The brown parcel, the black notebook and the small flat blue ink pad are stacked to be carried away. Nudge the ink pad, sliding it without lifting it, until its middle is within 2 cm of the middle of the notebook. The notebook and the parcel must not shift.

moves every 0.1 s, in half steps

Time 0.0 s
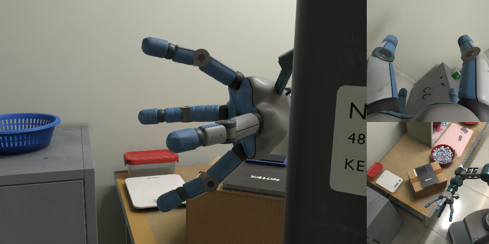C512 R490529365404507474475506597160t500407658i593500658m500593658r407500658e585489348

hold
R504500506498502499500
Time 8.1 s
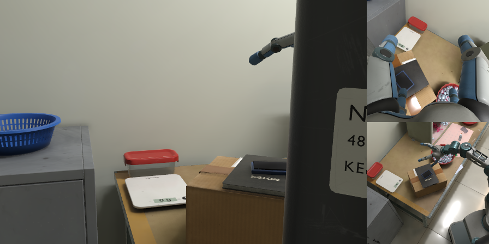C512 R554521461467565568594532514160t500407658i593500658m500593658r407500658e589478346

hold
hold
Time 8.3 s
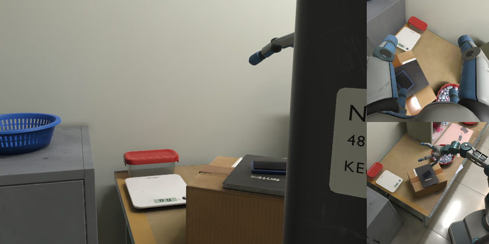C512 R554521461467565568594532514160t500407658i593500658m500593658r407500658e589478346

hold
hold
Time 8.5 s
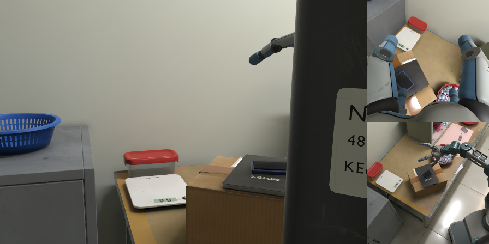C512 R554521461467565568594532514160t500407658i593500658m500593658r407500658e589478346

done
